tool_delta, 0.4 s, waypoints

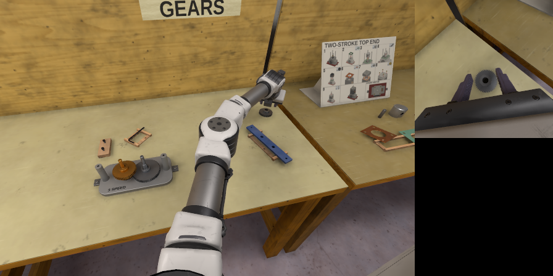R 284 495 768, 23 77 59, 93 0 -37, 52. Base. Camera 555, 0 68 73, 100 0 0

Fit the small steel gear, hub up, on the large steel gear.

R482497520500500500500 B500500500
